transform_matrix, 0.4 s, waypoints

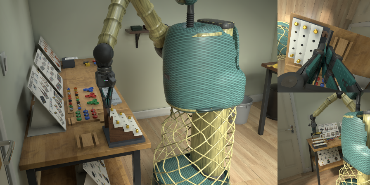R 650 214 201, 0 0 -100, 98 -18 0, 3. Base. Camera 1031 1366 711, -40 -84 -36, -90 44 -3
matrix: 0.178 0.984 0.002 0.650 0.984 -0.178 0.002 0.214 0.002 0.002 -1.000 0.201; gripper: 0.003
base: 0.000 0.000 0.000

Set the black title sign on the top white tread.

matrix: 0.177 0.984 0.003 0.648 0.984 -0.177 0.001 0.215 0.002 0.003 -1.000 0.198; gripper: 0.000
